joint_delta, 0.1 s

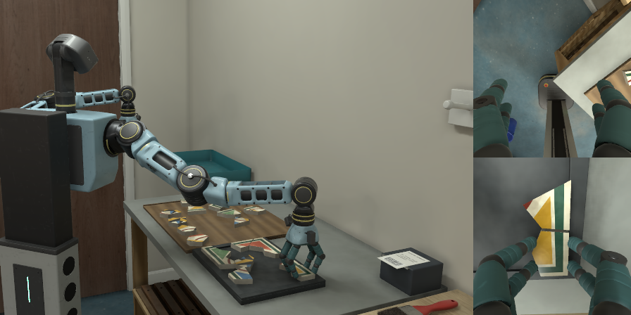R joints -44 55 89 44 -135 96 144, 0 -785 36, 0 0 -100, 68 -73 0, 37, tips 19 -26 130, 19 27 131, -19 28 131, -19 -27 131. L joints 99 20 -87 79 -82 98 -30, 511 55 207, 0 0 -100, 0 -100 0, 112, tips 19 66 131, 19 -66 131, -19 -66 131, -19 66 131. Torso joints 712. Base. Camera -1296 -1051 636, 92 32 -22, 34 -94 2

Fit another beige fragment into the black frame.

R501501499496500497498485t500506498i500488497m500488497r500513497 B500500500
